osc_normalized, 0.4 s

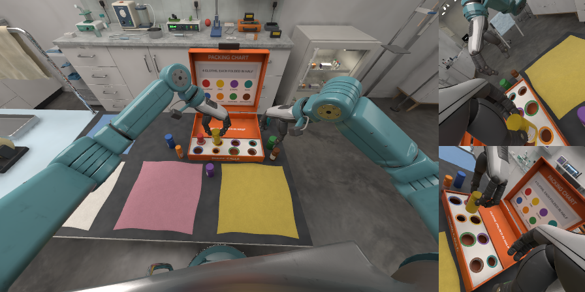R 470 -230 152, 0 0 -100, 94 34 0, 53, tips 15 13 124, 21 81 126, 4 81 125. L 520 -51 135, -1 0 -100, 7 100 0, 25, tips 15 -24 124, 21 -64 126, 4 -65 125. Base. Head -8 52. Camera 155 -10 524, 61 -9 -79, -14 -99 0

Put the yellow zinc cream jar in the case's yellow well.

[0.000, 0.000, 0.000, 0.000, 0.000, 0.000, -0.12, 0.000, 0.000, 0.000, 0.000, 0.000, 0.000, 0.000, 0.000, 0.000, 0.165, -0.051, -0.159, 0.000, 0.000, 0.000, 0.79, 0.000, 0.000, 0.000, 0.000, 0.000, 0.000, 0.000, 0.000, 0.000, 0.000, 0.000, 0.000, 0.000, 0.000]
